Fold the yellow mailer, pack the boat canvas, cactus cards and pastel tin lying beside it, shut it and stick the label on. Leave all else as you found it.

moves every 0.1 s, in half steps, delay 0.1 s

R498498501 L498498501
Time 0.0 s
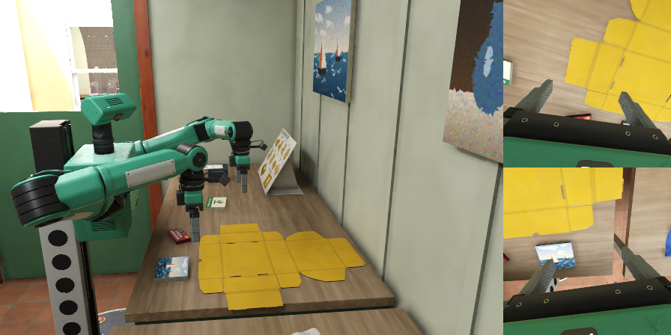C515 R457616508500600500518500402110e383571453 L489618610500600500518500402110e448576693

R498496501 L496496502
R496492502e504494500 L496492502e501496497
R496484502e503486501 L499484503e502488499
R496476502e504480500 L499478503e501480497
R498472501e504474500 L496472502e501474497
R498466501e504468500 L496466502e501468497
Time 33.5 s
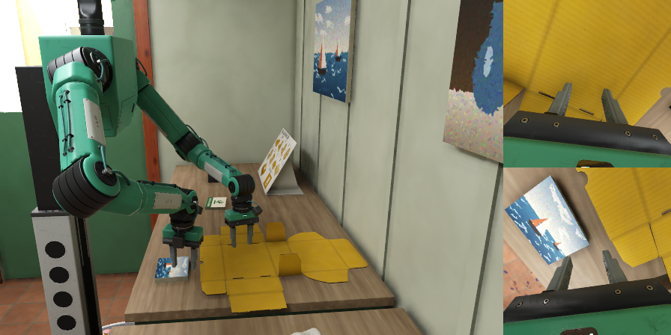C515 R447651518498600503598503482051e414559439 L489657565498600497408497461050e436584642

R498500500496464496500 L507506487502534496500
R496500500498468496500 L507506489502532498500
R498500500498480498500 L505504492502520498500
hold
R498498502 L498498502
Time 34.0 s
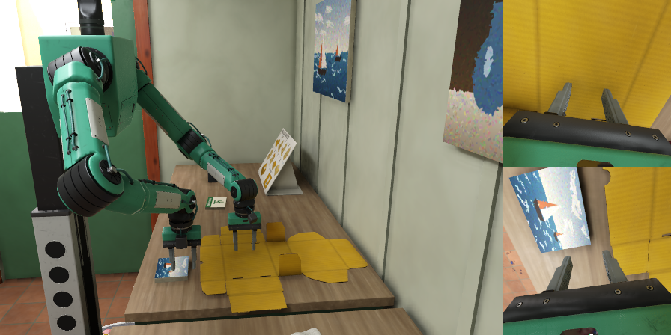C515 R447651518500600500599500511051e416558440 L491659562500600500401500489050e440581636

L498496504500500500500
R500498502500502500500 L496498504500498500500
R508500497500516500500 L487498513498484500500
R515502493502530502500 L476498522498470502500
R519502491502538502500 L472496528498462502500
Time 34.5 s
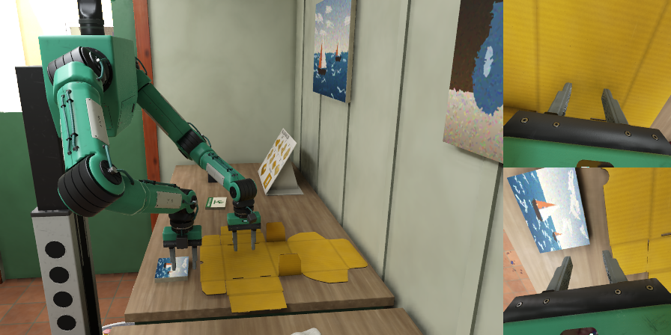C515 R448651518500600500600500506051e416558440 L490659563500600500401500484050e439582638

R521502492502538502500 L474496528498460502500
R519502491502538502500 L474496528498462502500
R519502489500538502500 L474498528498462502500
R521502490500538502500 L472498528498462502500
R521502492502538502500 L472498528498462502500
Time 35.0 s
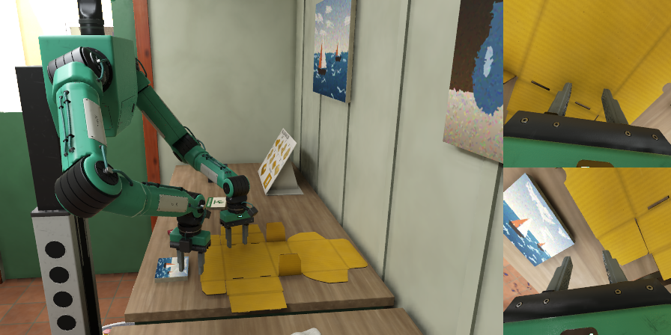C515 R453652515498600502596502472051e415559439 L484659570499600498413498451050e432588647

R521502492502538502500 L474496528498462500500e474514528
R519502491500536502500 L474496526498462502500
R521502490500536500500 L474496528498462502500
R521504490502538502500 L472498528498462502500
R521502490502538502500 L474498528498462502500
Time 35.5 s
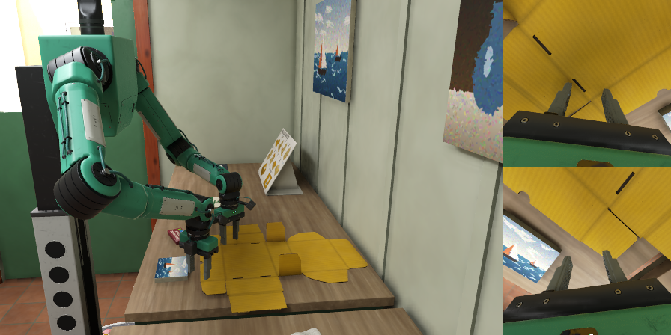C515 R459654512497600504580505440051e414560440 L477658577498600495436495423050e423592655

R521502492502538502500e504502502 L474498526498462502500
R521502492500538502500 L474498528498462502500
R521502490500538500500 L474496528498462502500
R519502491502536500500 L474496528498464500500
R519502491502536502500 L474498528498464500500
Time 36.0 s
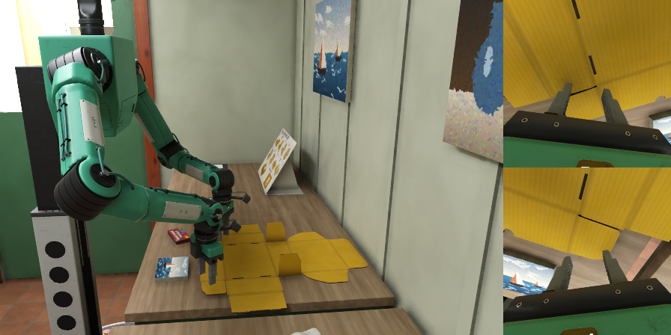C515 R465655509497600506554507416051e413561440 L470658584499600493467493406050e412597660

R521502490502538502500 L472498528498462502500
R521502490500538502500 L474498528498462502500
R521502492500538502500 L474496528498462502500
R521502492502536502500 L476496526498464502500
R512500495502522500500 L485498517500476500500
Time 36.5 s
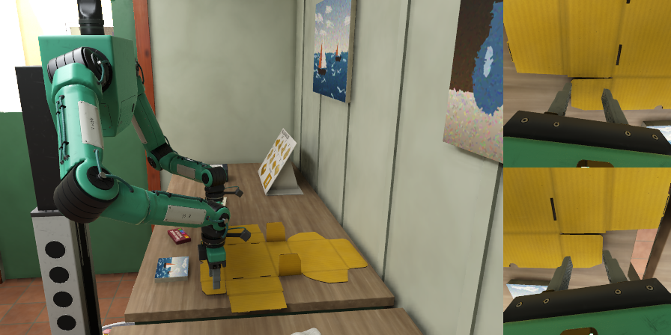C515 R471656506498600509522509403051e413562441 L464657591500600491502491400050e400600665

L494500506500492500500
hold
hold
hold
hold
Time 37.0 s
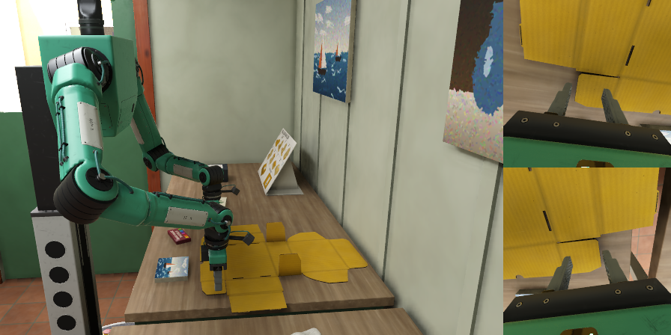C515 R473656505499600510512510401051e412563441 L462657593501600491512491401050e397601666

hold
L500498502
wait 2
L498500502
hold
R498502502 L498506502
R498512502 L498520500
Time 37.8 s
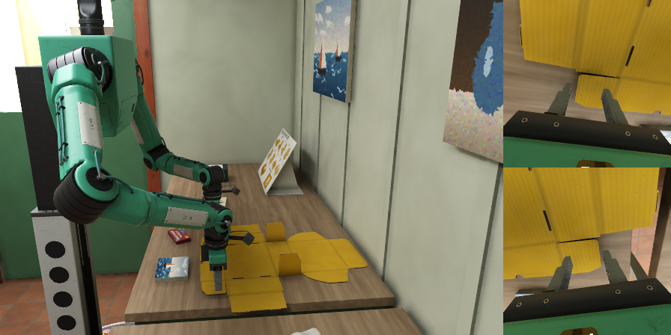C515 R473656505499600510512510401051e412563441 L462657593501600491512491401050e397601666

R500520502 L498530498
R500522500 L498532498e502500496
R500522500 L498524500e504500498
R498522502 Le502500500
R498518502498500500500
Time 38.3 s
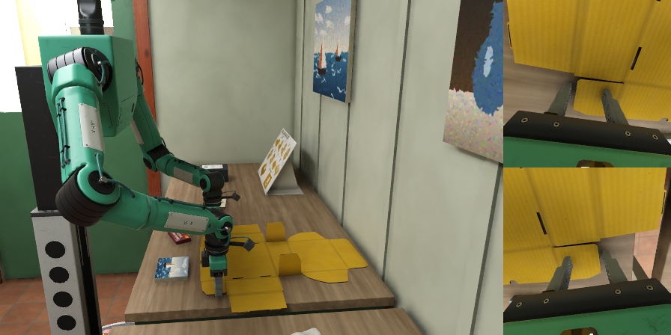C515 R473661505499599510512510401051e413565443 L462663593501600491512491401050e397601664

hold
R500508502
hold
hold
R499504514 L499506488
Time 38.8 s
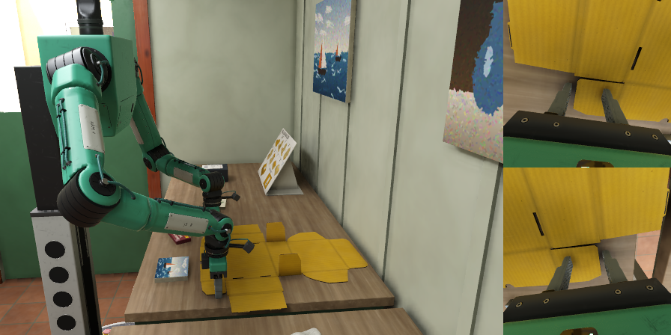C515 R473663505499600508512508401050e413566444 L462663593501600492512492401050e398601664

R496500524 L500504478
R496492526 L500494476
R497482514 L499484482
R497472514 L499474486494500498500
R495468518 L497468486
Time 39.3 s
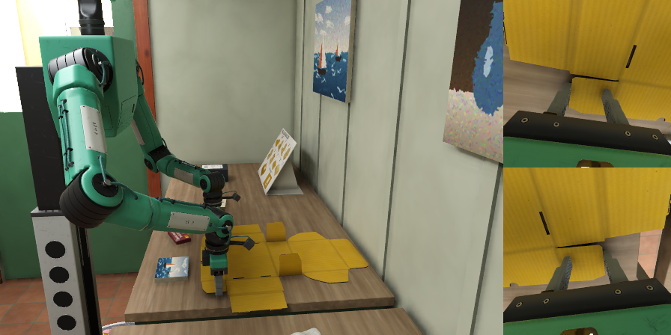C515 R474661507499600507512507401052e413567445 L463662590500600493512493401052e398602662

R494472520 L497470486
R495476518 L499474486
R495484514 L501484488
hold
hold
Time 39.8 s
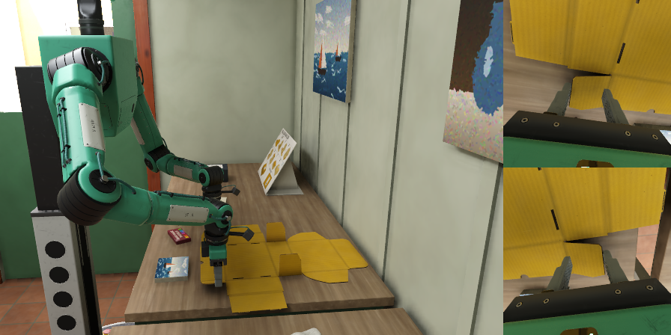C515 R473655508499600508512508401051e413564443 L462656589501600492512492401051e399601662

R497500510
L498496494
R497496512 L499494492
R497498510504500500500 L498498496
R499526492506500500500 L497526514494500500500
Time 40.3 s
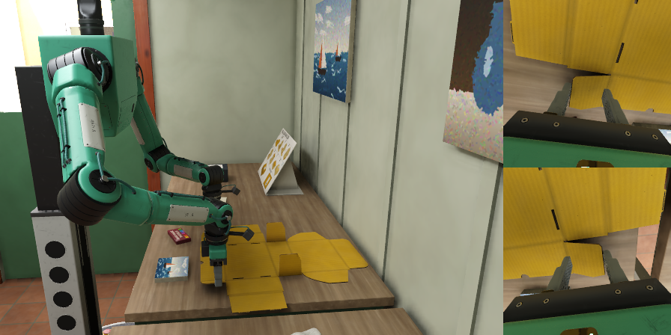C515 R473655508499600508512508401052e413564443 L463655589501600492512492401051e399601662

R500554476508500501500 L496554528492500499500
R498542494e501508508 L497542512
R497506518504500500500 L499506484496500498500
R498470528506500500500 L500474474492500497500
R496446524510500501500 L502446478488500499500
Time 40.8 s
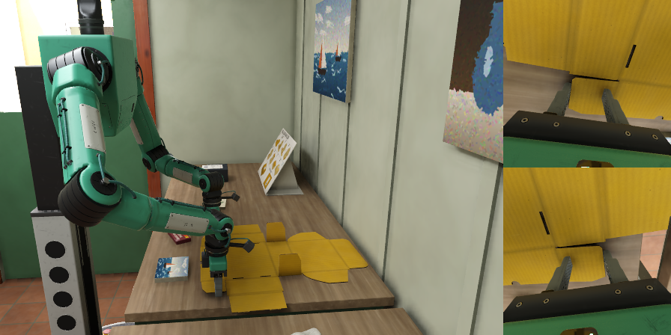C515 R473662507498599511512512401052e413566444 L462662590501599489512489401052e397601663

R493432538520498502500 L501432466480500498500
R490434549528498502500 L504432452472500496500e502500500
R491446560532500504500 L505444440468500496500
R491458565534500505500 L507456436466500495500
R491472569534500505500 L505474432466500495500
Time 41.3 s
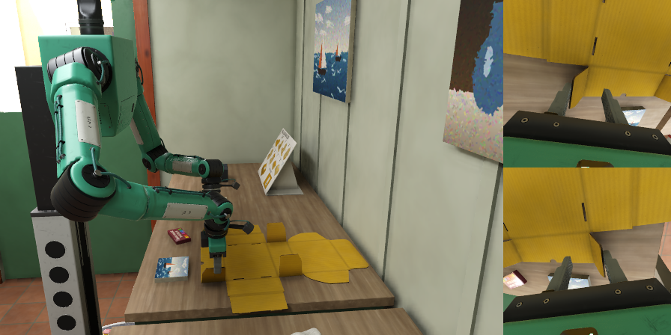C515 R472646518496595532512532406051e412561440 L464647579504595469512468406050e396602663

R489488567532500504500 L507490438466500495500
R492506558530500502500 L504508446470500496500
R492522546526500502500 L503524458474500496500
R493538534518500503500 L502536470482500497500
R496544524510500501500 L502544480488500497500
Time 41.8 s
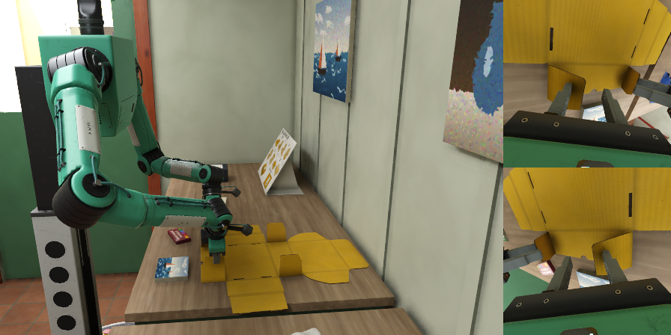C515 R470648533493583555510556418050e410566443 L465648565507583445510445417050e393603658

R497544514506502500500 L499544490494500500500
R496538506 L498540498
R496524502 L498524502
R498508502 L498510502
hold
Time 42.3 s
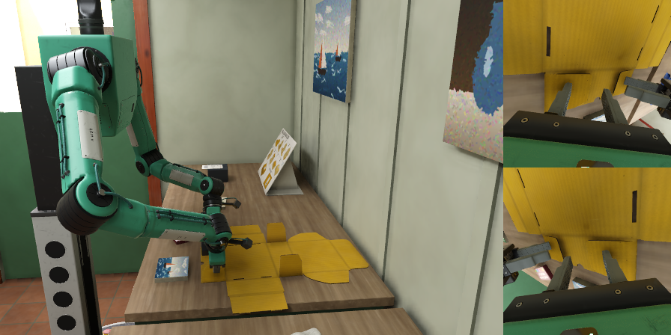C515 R470656535493581559510559420050e409572448 L466657562507581442510441420050e392604655

R498502502498500500500 L498502502
R498490498490500499500 L498490506510500501500
R499474492480500498500 L497476512520500502500
R502464480472498496500 L496464522528500504500
R502462468464498495500 L493462536534500505500
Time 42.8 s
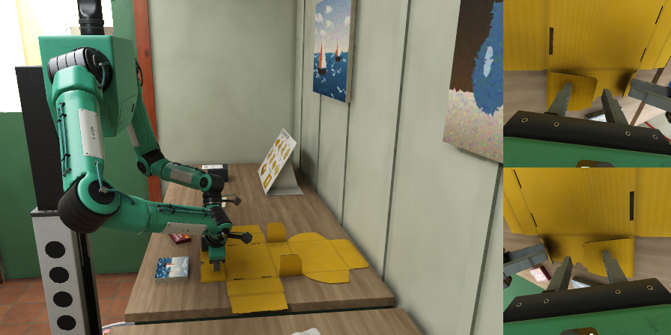C515 R470653534494586550510551414051e411571447 L466654564506586450511450414050e393604655

R504468452462500495500 L492468552536500503500
R498476444464498495500 L498476558536502503500
R462490453472486494500 L529486544528512500500
R420502472483474493500 L562498525520526498500
R407506479487470491500e472472470 L573502512516532495500
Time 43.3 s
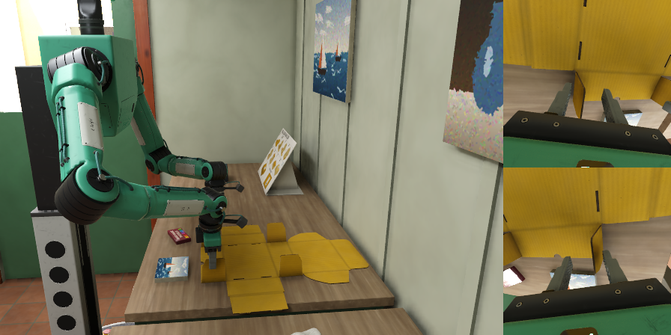C515 R465648521497597523519523404051e412564442 L469648575503597477505476403050e401602656

R413504481489468491500 L566502507512534495500
R445502490492466495500 L544504499508534497500
R470502496494464496500 L528506496506534496500
R488502499496466496500 L517508491506534496500
R492500499496464498500 L513506487504534496500
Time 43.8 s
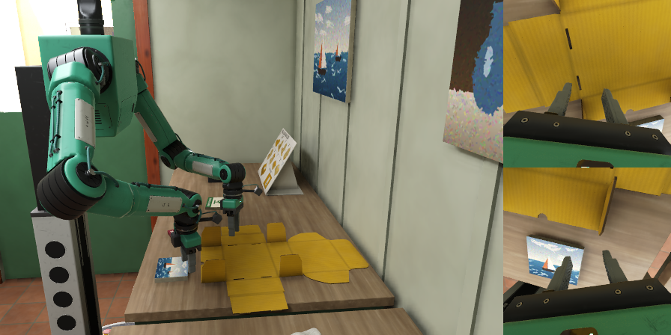C515 R450649518497599514549513414051e408558437 L483650575501599486474486404050e419595653

R494500500496464498500 L509506485504534498500
R494502500496466498500 L507508487504536498500
R496500498496466496500 L509506487504536496500
R496500498496464496500 L507508487504534496500
R496500500498464496500 L507506487502534498500
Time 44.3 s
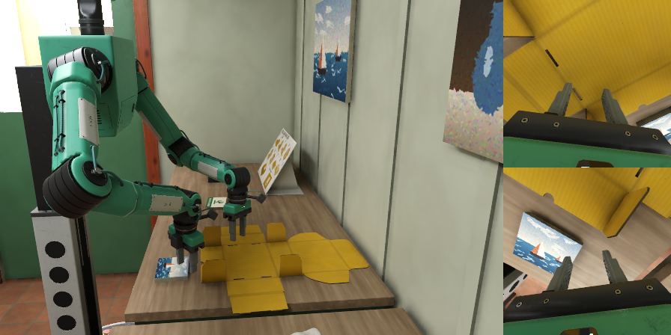C515 R449650517496599509574509434051e410558437 L486653571499599490444491418050e426591649

R496502500498464498500 L505508486502536498500
R496502500496466498500 L509506487504536496500
R496500500496466496500 L507508487504534496500
R498500500496464496500 L507506487504534498500
R498500498496464496500 L507506487504534498500e528480480
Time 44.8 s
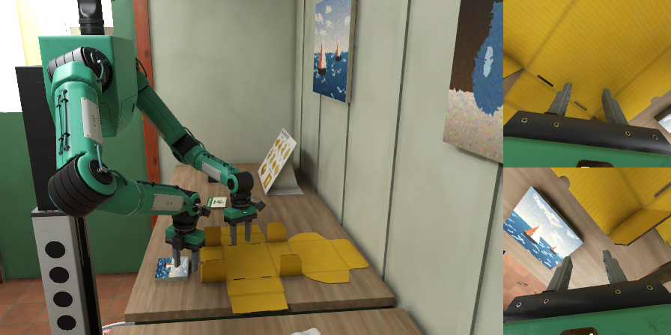C515 R449651516497600506592505461051e412558438 L488655567498600494420495440050e432587644

R496502500496466498500 L509506485504536498500
R498500498496466498500 L509508487504536498500
R498500500498466496500 L507506487502534496500
R498500500498464496500 L507506487502534496500
R496500500496464496500 L507506487504534498500
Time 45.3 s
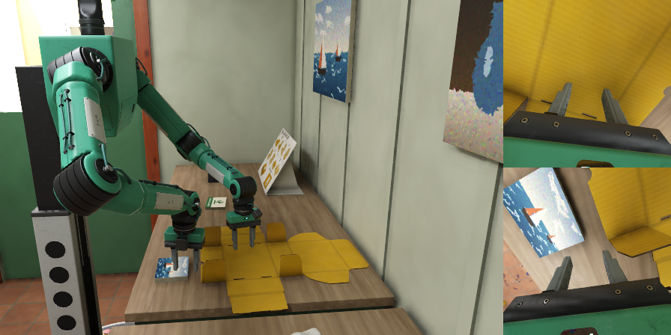C515 R449651516498600502600502493051e415557438 L491658563499600498405498469050e438583639

R498500500496468496500 L507506487504532498500
R500500500498480498500 L505504492502522498500
hold
hold
hold
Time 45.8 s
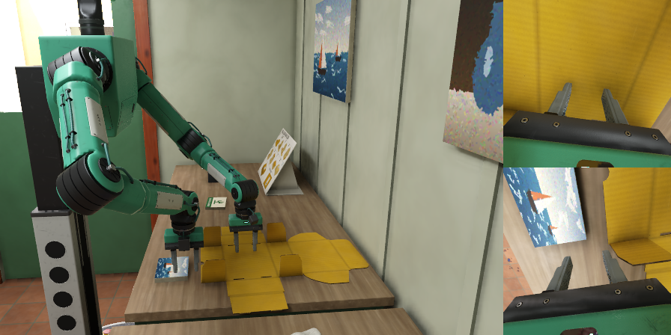C515 R449652515500600500599500512051e416557439 L492659560500600500401500488050e440580634

hold
hold
hold
R498500502
hold
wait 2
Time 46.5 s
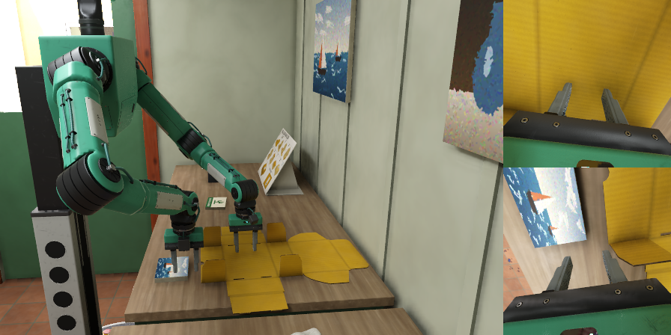C515 R449652515500600500599500512051e416557439 L492659560500600500401500488050e440580634

R500498502500500500460 L498498502500500500530
R500498502500500500460
R498498502500500500462
hold
hold
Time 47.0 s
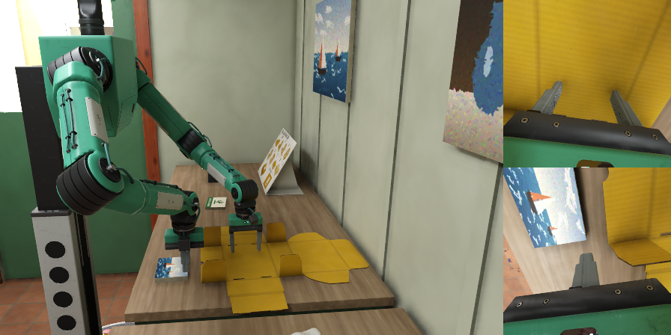C515 R449652515500600500599500512000e416557439 L492659560500600500401500488080e440580634

hold
R516498499 L498504498
R548496498500498500500 L501518492
R562492499 L501526492500498500500
R548484502 L500524498
R538472505 L498516500
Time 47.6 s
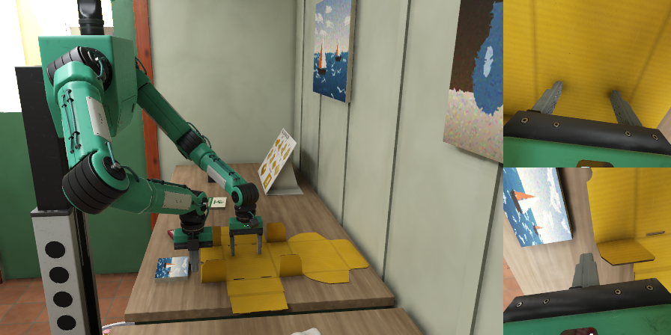C515 R457651515499600500599501513000e419557440 L492663559500600500401500487080e440580631

R542460507
R560460509e533488511
R573466510
R585478511
R585496513
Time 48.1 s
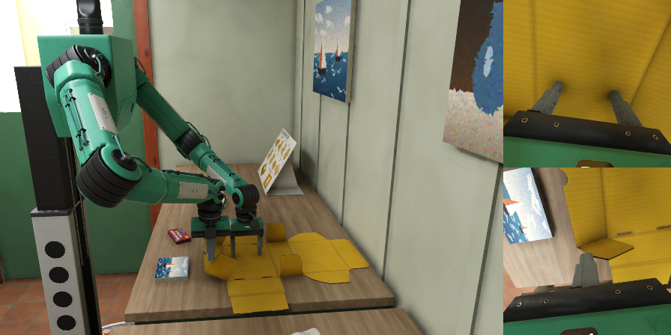C515 R470642516499600500599501513000e426554442 L493663558500600500401500487080e440580629

R579512512
R567524509
R546524506
hold
R482498499
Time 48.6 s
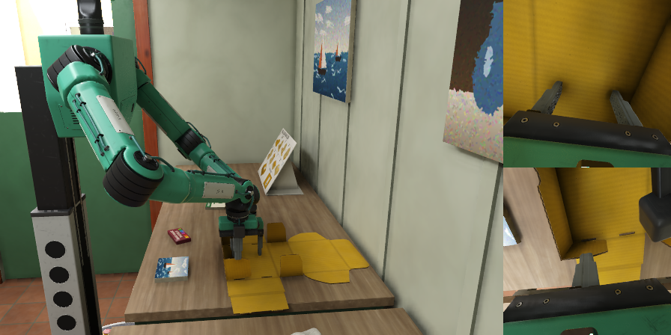C515 R489644519499600500599501513000e435558450 L493663558500600500401500487080e440580629

R446482494
R421474490
R411476487
R446478494
R514482503
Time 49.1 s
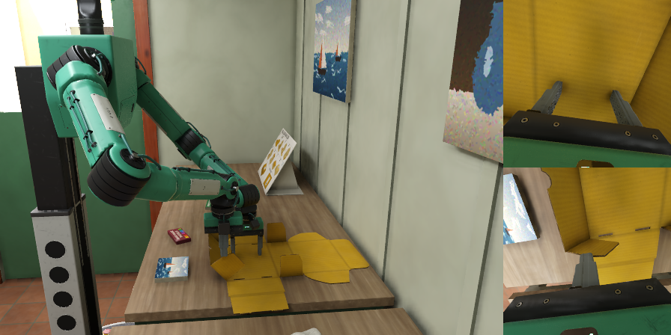C515 R475640517500600500599500513000e428554443 L493663558500600500401500487080e440580629

R569488511
R597494516
R607496516e559508547
R611496517
R609496516
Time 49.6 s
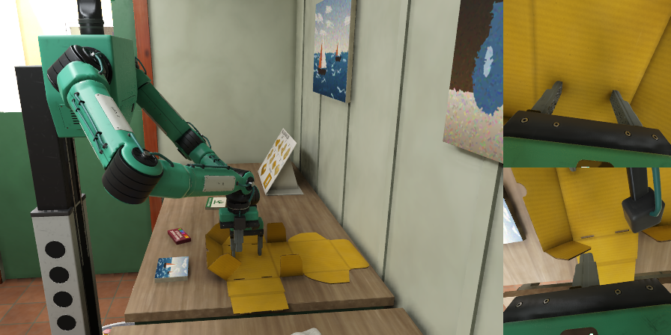C515 R492637519499600500599501513000e436555450 L493663558500600500401500487080e440580630

R607496516
R609496514498500498500
R609496514
R609496516
R609498516
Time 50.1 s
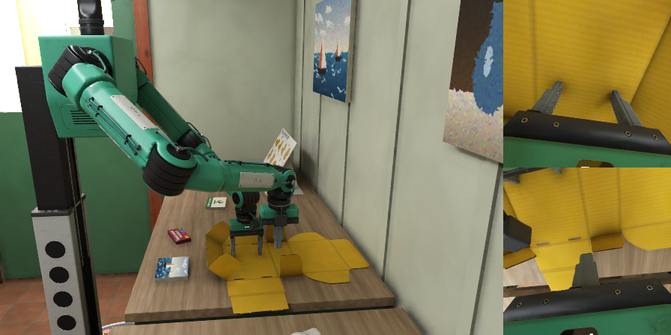C515 R521636523499600500599501513000e452557467 L493663558500600500401500487080e440580630

R597510514
R581532512
R548560508
R510582503
R478572496500500496500e490526519
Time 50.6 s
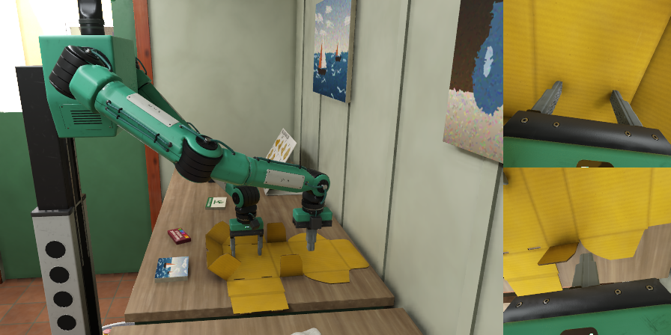C515 R545643527499600500599501513000e464558491 L493663558500600500401500487080e440580630

R466532493500500494500
R465492491501500488500
R462468495501500482500
R456460493502500476500
R446462492504500472500
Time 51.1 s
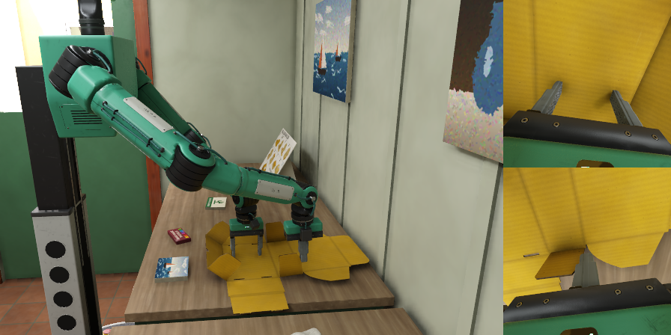C515 R538649525508600501599492513000e458561481 L493663558499600500401500487080e440580630

R436468493504500472500
R428478492504500472500
R426492492504500472500
R428506492504500474500
R436518493504500478500
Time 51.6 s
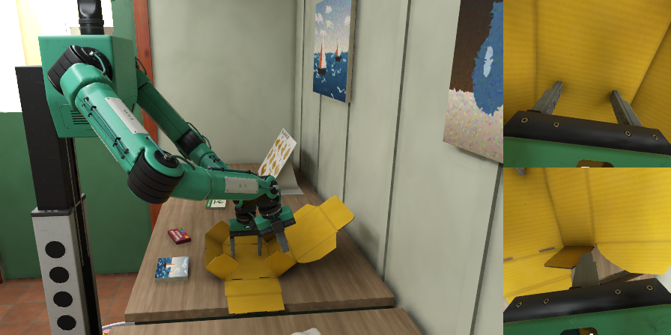C515 R523640523536593504592464512000e442559458 L492663558500600500401500488080e440580630

R444530494503500482500
R458536495503500488500 L498490506500498498500
R474538496500500494500 L496446506
R488534497 L481414507501500490500
L457416515502500480500
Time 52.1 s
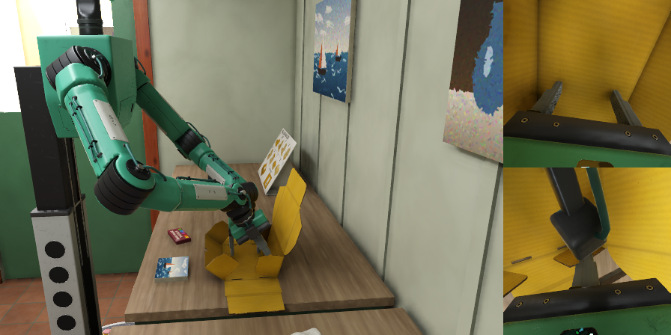C515 R511642522551586507585448511000e430562450 L492658559500600500401500487080e440580633

R504528498 L434438523504500472500e482518579
L420454526505500466500
L414466527505500464500
L411470529507500462500
L428486545506500468500
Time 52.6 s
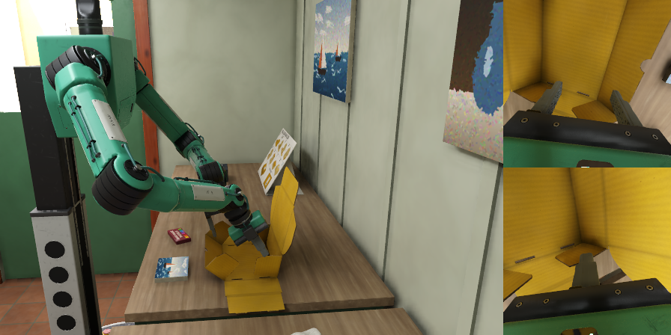C515 R509642522551586506585448512000e429562450 L475642564527596503404527488080e435585652

L458514571504500478500
L498522574500500496500
L537504545499500518500
L563490517498500532500e538470505
L572490508495500538500e547468492
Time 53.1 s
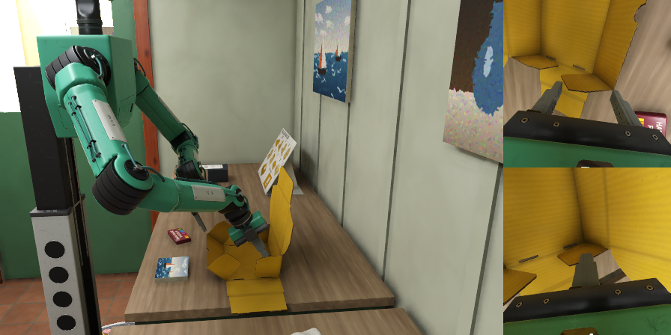C515 R510644522551586506585449512000e429563450 L468642578537593505408537488080e429586666

L566498507495500538500
L562508509495500536500
L559516511496498530500
L549520510496498520500
R498506502 L535522509
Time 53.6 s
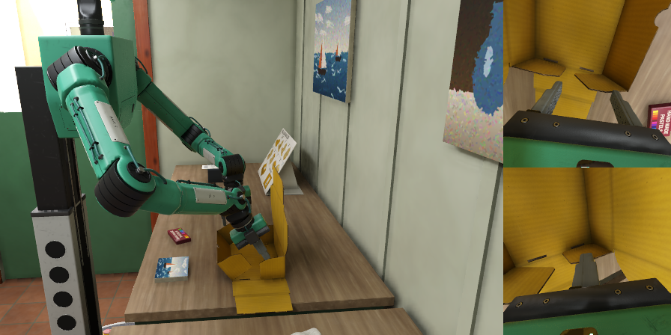C515 R510645522551586507585449511000e429563450 L486642580504600501401504487080e440579661

L517524507500500500500
R490492501500500504500 L504522506
R476470500499500510500
R456460497497500516500
R430474495496500524500
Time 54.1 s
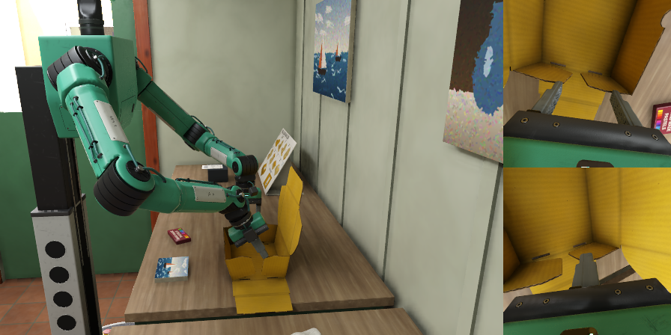C515 R508642522548587506587451511000e429561449 L492643580498600498401498487080e442578659

R434492495498500524500
R466498497
L494520506
hold
hold
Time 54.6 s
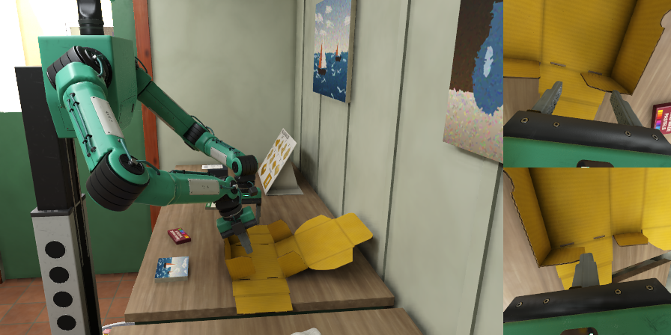C515 R497639520536593505592464512000e428558445 L492643580498600498401498487080e442578659

R498500502
hold
R498500502
R500500502
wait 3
R532480500498506506500e529490512 L490512505
R564462499497510512500 L484504505
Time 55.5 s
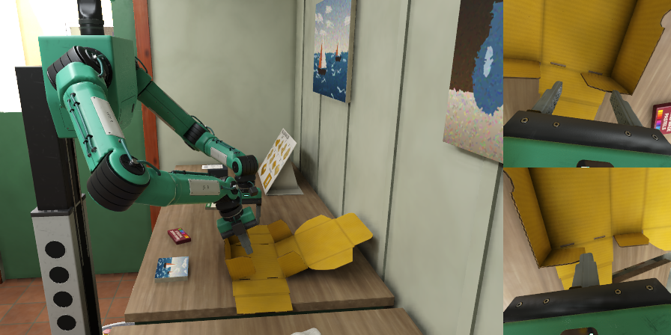C515 R497640520536593505592464512000e428558445 L492643580498600498401498487080e442578659

R586464503499508514500 L474498504
R586482507499504512500 L460490501
R590490509499500512500 L450468496
R588494509499500512500 L455450486502502498500
R588496509497500512500 L495462461502504500500
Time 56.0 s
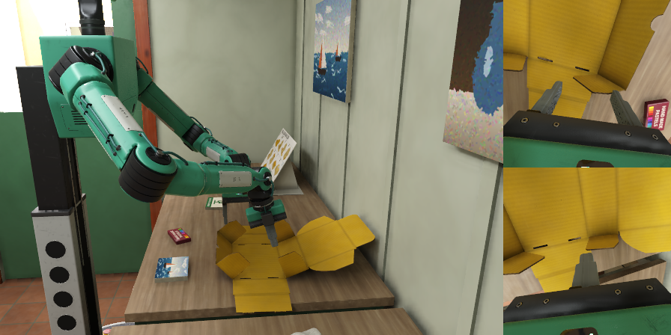C515 R518634521525597502597475508000e442556455 L484640580500600499401500487080e440579662

R588498509497500510500 L537488437500506500500
R584508506499500510500 L558514428500506500500
R576524506499500510500 L557534432500506500500
R550544506 L548554446
R522556506498500502500 L537572459
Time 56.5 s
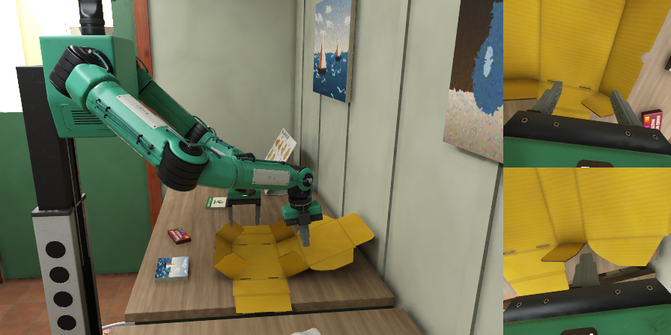C515 R542636522514599501599486508000e457557474 L493639565499600500400499492080e446575645

R502542502 L522586476
L509588489
L500558500
hold
R498498502
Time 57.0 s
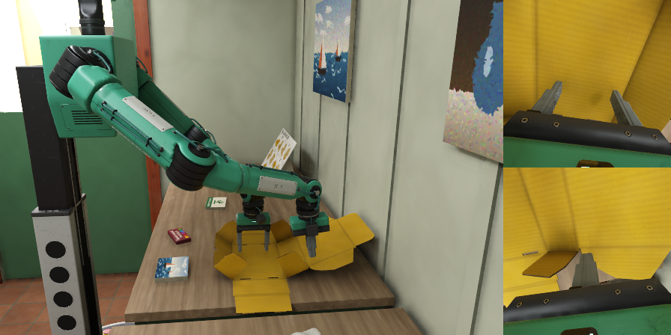C515 R545644523513599501599487508000e459560482 L498659558499600500400499492080e444576629

L498500504500500498500
hold
hold
hold
R498496500
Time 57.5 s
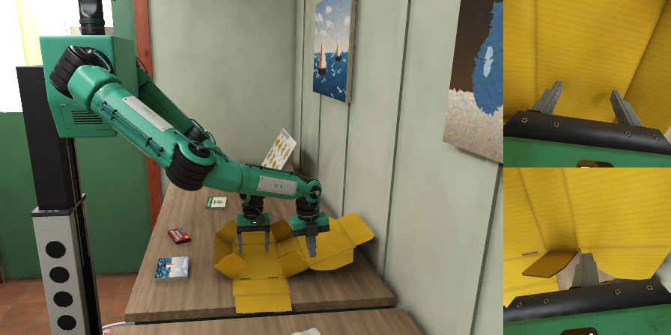C515 R545644523513599501599487508000e459560482 L499659558500600500400500492080e444576629

hold
hold
hold
R484500499500502500500 L504512498500502500500
R472504496500504498500 L508526497500504500500
R468506494500504496500 L504526496
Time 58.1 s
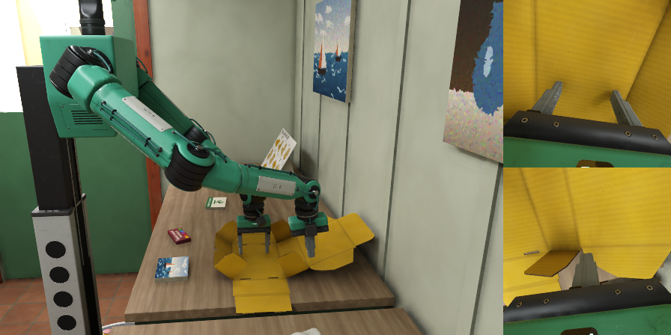C515 R543645522513599500599487507000e459560481 L499661558500600500400500493080e444576628

R468500498500502494500 L500520500
R462486499501500488500e475496454 L498514502
R454480498502500480500
R444482496502500474500
R438488497502500472500
